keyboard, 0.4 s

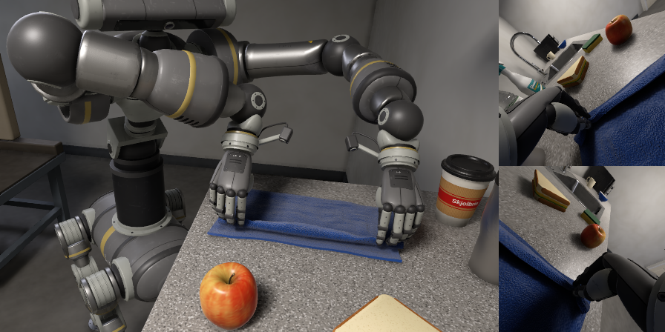R -3 360 530, 0 100 0, -18 0 -98, 0, tips 12 32 106, 19 44 106, 4 42 105, -11 38 102, -23 40 92. L 239 360 492, -2 100 -10, 17 10 98, 0, tips 13 -34 106, 18 -46 107, 3 -44 105, -10 -38 102, -23 -40 92. Camera 1300, 2 44 90, 100 -4 0

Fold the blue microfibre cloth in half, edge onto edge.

R> s3 L> a1 s6
